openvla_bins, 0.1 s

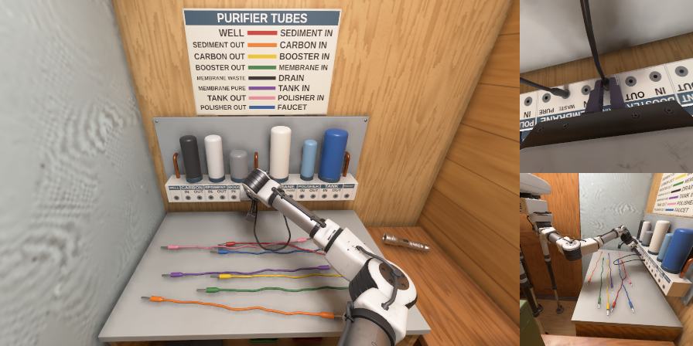R -12 97 817, -1 31 95, -100 1 -2, 12. Base. Head 0 28. Camera 618, 0 -88 -47

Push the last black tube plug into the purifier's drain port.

128 128 128 128 128 128 71 128 128 128 128 128
